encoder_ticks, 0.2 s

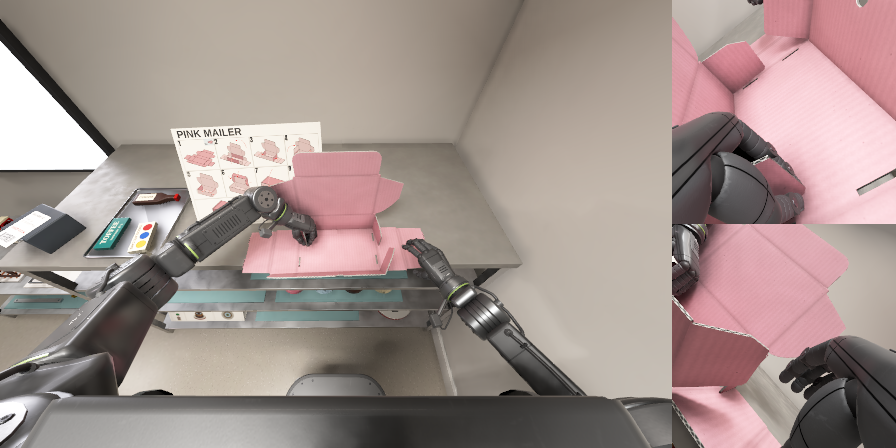R joints -25 44 -10 123 1 -7 28, 425 -204 917, 63 25 -74, 64 37 67, 66, tips 13 0 104, 18 78 105, 3 79 105, -10 79 102, -23 79 90. L joints 47 32 -58 79 86 -66 -49, 507 90 874, -11 -2 -99, -15 99 0, 0, tips 12 -32 103, 17 -43 104, 4 -41 103, -10 -42 101, -23 -44 91. Torso joints 788. Base. Head 0 52. Camera 124 -1 1452, 62 0 -78, 0 -100 0
1759,2550,1936,3451,2062,1968,2368,66,13,0,104,18,78,105,3,79,105,-10,79,102,-23,79,90,2583,2410,1385,2950,3025,1293,1495,0,12,-32,103,17,-43,104,4,-41,103,-10,-42,101,-23,-44,91,788,0,0,2048,2048,2636

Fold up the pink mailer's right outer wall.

1669,2390,2002,3406,2005,2142,2321,66,13,0,104,18,78,105,3,80,105,-10,79,102,-23,80,89,2583,2397,1381,2919,3034,1285,1485,0,15,-50,96,17,-34,101,4,-39,102,-10,-42,101,-23,-44,91,787,0,0,2048,2048,2636
